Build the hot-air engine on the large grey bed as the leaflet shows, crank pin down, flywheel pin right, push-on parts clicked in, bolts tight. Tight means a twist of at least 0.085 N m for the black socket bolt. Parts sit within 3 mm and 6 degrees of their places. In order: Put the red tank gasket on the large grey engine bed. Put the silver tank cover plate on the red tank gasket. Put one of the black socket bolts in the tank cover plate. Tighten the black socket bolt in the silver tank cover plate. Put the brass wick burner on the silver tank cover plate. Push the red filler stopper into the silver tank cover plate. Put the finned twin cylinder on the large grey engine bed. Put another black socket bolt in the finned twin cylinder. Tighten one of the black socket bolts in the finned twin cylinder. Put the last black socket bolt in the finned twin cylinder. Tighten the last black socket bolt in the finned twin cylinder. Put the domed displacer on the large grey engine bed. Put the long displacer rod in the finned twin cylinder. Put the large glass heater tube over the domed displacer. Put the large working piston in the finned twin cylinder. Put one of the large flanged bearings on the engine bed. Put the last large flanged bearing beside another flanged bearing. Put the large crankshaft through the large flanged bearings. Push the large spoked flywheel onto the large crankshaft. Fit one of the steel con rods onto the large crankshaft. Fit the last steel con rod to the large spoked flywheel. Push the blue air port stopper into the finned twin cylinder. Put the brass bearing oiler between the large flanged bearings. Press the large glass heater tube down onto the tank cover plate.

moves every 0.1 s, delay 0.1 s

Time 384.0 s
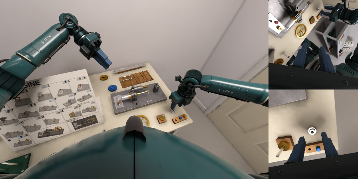C550 R564630323500600500594500534038e623559280 L477574343567564461555423468028e408557299 E500550

hold
R499509500500500501500
R499518499
R499519498
R499515499
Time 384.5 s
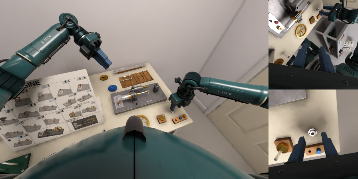C550 R564634322499600500594501534038e623560280 L477574343567564461555423468028e408557299 E500550

R499514499
R500513500
R501507500
R500502500
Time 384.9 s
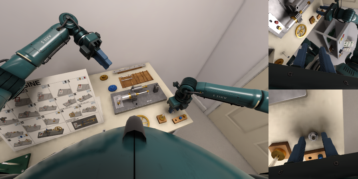C550 R564640322499600500594501534038e622563280 L477574343567564461555423468028e408557299 E500550

hold
hold
R500500500500500500462
hold
hold
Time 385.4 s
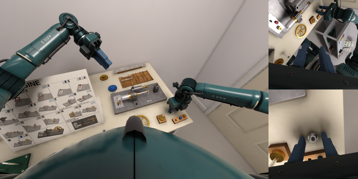C550 R564641322499600500594501534034e621563280 L477574343567564461555423468028e408557299 E500550

hold
hold
hold
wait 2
R500491500 L501503499496497503510
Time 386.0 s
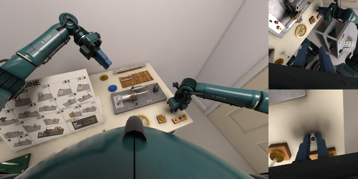C550 R564641322499600500594501534017e621563280 L477574343567564461555423468028e408557299 E500550

R499483500 L503506498492494507500
R496481501500502502500 L504510497487490512500
R491483501501504504500 L505513497483486516500
R480484502502509507500 L507515496481483519500
